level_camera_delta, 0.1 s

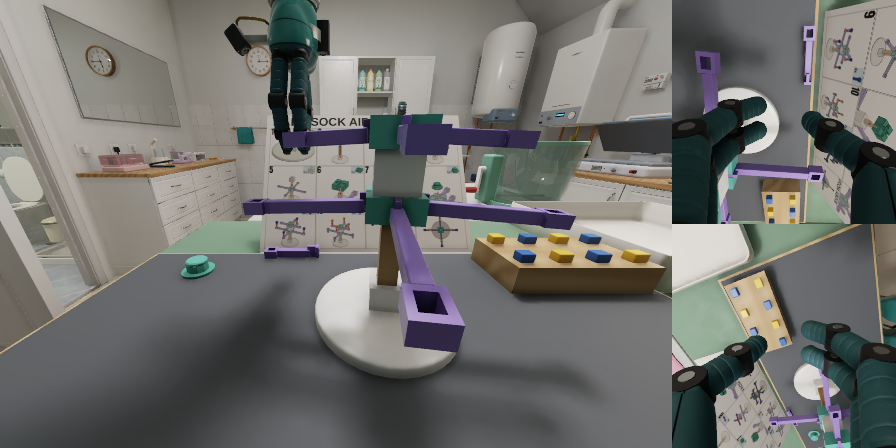R 384 -101 234, 1 100 0, -29 0 -96, 27, tips 0 -23 145, 12 22 147, -12 22 146. L -50 -1 330, -1 100 -3, 8 3 100, 28, tips 0 23 146, 12 -22 147, -12 -22 146. Base. Head 0 20. Camera 211, 0 34 94, 100 0 0

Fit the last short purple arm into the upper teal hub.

R500500500500500500499t500500500i500500500m500500500 L489553519502497500499t500500500i500500500m500500500 B500500500
